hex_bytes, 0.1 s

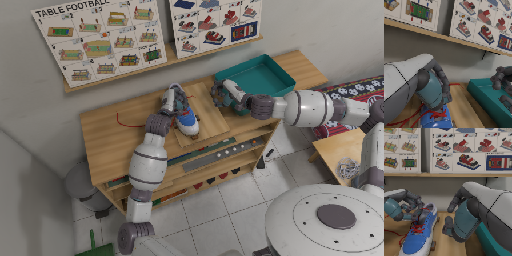R 99 856 723, -64 75 19, -15 -37 92, 3, tips 24 41 134, 26 75 136, 9 55 93. L -27 887 738, 63 61 48, 40 27 -88, 0, tips 24 -51 133, 28 -65 135, 9 -56 79. Base. Camera 1826, 0 84 54, 100 0 0

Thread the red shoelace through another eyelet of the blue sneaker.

7E37DF7997868B584DF938008008008008008008008008008327E87A17BF8D77D4FFF800800800800800800800800800800800800
